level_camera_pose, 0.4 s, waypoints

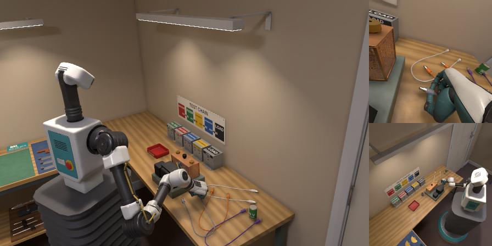R 15 977 1232, -6 95 30, 98 0 19, 2, tips 18 35 105, 18 58 108, 6 44 63, -10 42 56, -22 42 51. Base. Camera 997, -3 41 91, 100 6 0
R504744558494595530598500519002t500500500i500500500m500500500r500500500l500500500 B500500500

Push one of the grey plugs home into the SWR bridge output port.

R506736561499593536599496512000t501510495i502488493r499501500l501499500
